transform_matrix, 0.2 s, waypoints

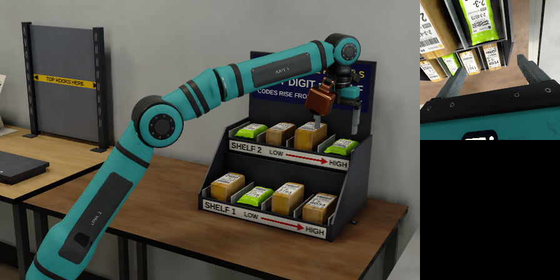R 792 -464 290, 0 0 -100, 16 -99 0, 100. Camera -677 -1233 734, 73 62 -29, 65 -76 0
matrix: 0.987 0.161 0.003 0.792 0.161 -0.987 0.003 -0.464 0.003 -0.002 -1.000 0.290; gripper: 0.100

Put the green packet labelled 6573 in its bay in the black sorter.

matrix: 0.987 0.160 0.000 0.740 0.160 -0.987 0.002 -0.469 0.000 -0.002 -1.000 0.311
